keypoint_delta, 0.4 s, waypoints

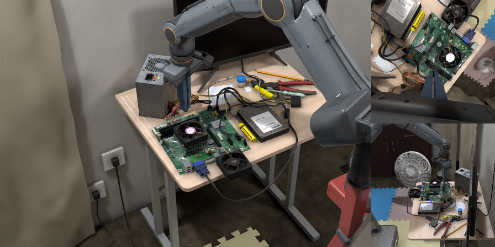R -49 1214 1441, 0 100 0, -61 0 -80, 4. Camera 1312, -3 67 74, 100 4 0

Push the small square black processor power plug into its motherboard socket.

R505502470490499499511499499
